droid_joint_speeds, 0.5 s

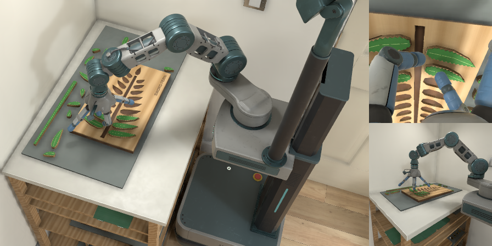R joints 33 -70 44 76 5 60 74, 586 183 80, 3 -4 -100, 76 -65 4, 28, tips 0 -24 158, 124 0 138, 0 24 158, -124 0 138. Torso joints 595. Base. Camera 91 1109 1491, 11 -58 -81, -95 -29 8

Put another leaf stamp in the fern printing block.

[-0.85, 1.01, 0.57, -1.03, 0.10, 0.44, -1.34, 0.82, 0.000, 0.000, 0.000, 0.000, 0.000, 0.000, 0.000, 0.000, 0.000, 0.000, 0.000, 0.000, 0.000, 0.000, 0.000, 0.000]
